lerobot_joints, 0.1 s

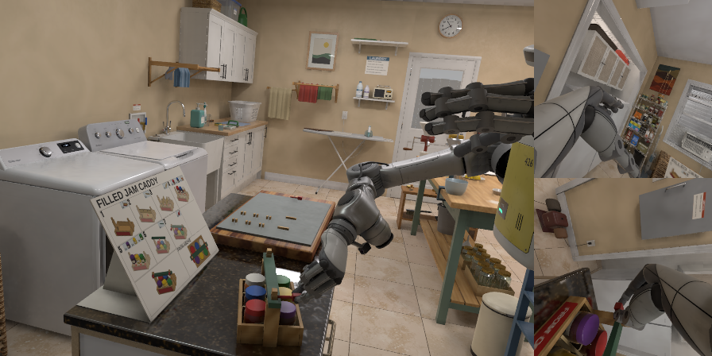R joints 68 19 -82 105 25 -44 -2, 567 229 1048, 66 21 -72, -29 96 1, 2, tips 16 37 134, 17 64 135, 7 47 71, -11 45 63. L joints -6 59 75 136 -110 78 -103, 391 470 1434, 86 -37 -34, -49 -78 -40, 104, tips 9 10 133, 25 -112 135, 6 -113 135, -11 -113 131. Torso joints 840. Base. Camera 498 975 1465, 20 -95 -23, -97 -23 9
{"right_j1.pos": 67.9, "right_j2.pos": 18.7, "right_j3.pos": -81.8, "right_j4.pos": 104.6, "right_j5.pos": 24.6, "right_j6.pos": -43.6, "right_j7.pos": -2.4, "right_grip.pos": 2, "right_thumb_x.pos": 16.3, "right_thumb_y.pos": 37.2, "right_thumb_z.pos": 134.4, "right_index_x.pos": 17.1, "right_index_y.pos": 63.5, "right_index_z.pos": 135.3, "right_middle_x.pos": 7.1, "right_middle_y.pos": 47.2, "right_middle_z.pos": 71.4, "right_ring_x.pos": -11.1, "right_ring_y.pos": 45.3, "right_ring_z.pos": 63.0, "left_j1.pos": -6.3, "left_j2.pos": 58.8, "left_j3.pos": 75.4, "left_j4.pos": 135.9, "left_j5.pos": -109.8, "left_j6.pos": 78.1, "left_j7.pos": -103.5, "left_grip.pos": 100, "left_thumb_x.pos": 8.8, "left_thumb_y.pos": 9.9, "left_thumb_z.pos": 133.1, "left_index_x.pos": 24.9, "left_index_y.pos": -112.5, "left_index_z.pos": 134.8, "left_middle_x.pos": 6.5, "left_middle_y.pos": -112.5, "left_middle_z.pos": 135.3, "left_ring_x.pos": -11.4, "left_ring_y.pos": -113.2, "left_ring_z.pos": 131.3, "t1.pos": 840.0, "forward.pos": 0.0, "left.pos": 0.0, "turn_left.pos": 0.0}

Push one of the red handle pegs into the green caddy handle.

{"right_j1.pos": 68.1, "right_j2.pos": 18.6, "right_j3.pos": -81.8, "right_j4.pos": 104.0, "right_j5.pos": 24.9, "right_j6.pos": -43.1, "right_j7.pos": -2.6, "right_grip.pos": 0, "right_thumb_x.pos": 19.4, "right_thumb_y.pos": 42.5, "right_thumb_z.pos": 132.9, "right_index_x.pos": 17.2, "right_index_y.pos": 58.8, "right_index_z.pos": 134.4, "right_middle_x.pos": 7.0, "right_middle_y.pos": 47.2, "right_middle_z.pos": 71.5, "right_ring_x.pos": -11.1, "right_ring_y.pos": 45.3, "right_ring_z.pos": 63.1, "left_j1.pos": -6.3, "left_j2.pos": 58.8, "left_j3.pos": 75.4, "left_j4.pos": 135.9, "left_j5.pos": -109.7, "left_j6.pos": 78.1, "left_j7.pos": -103.5, "left_grip.pos": 100, "left_thumb_x.pos": 8.8, "left_thumb_y.pos": 9.9, "left_thumb_z.pos": 133.1, "left_index_x.pos": 24.9, "left_index_y.pos": -112.5, "left_index_z.pos": 134.8, "left_middle_x.pos": 6.5, "left_middle_y.pos": -112.5, "left_middle_z.pos": 135.3, "left_ring_x.pos": -11.4, "left_ring_y.pos": -113.2, "left_ring_z.pos": 131.3, "t1.pos": 840.0, "forward.pos": -0.1, "left.pos": 0.1, "turn_left.pos": 0.0}
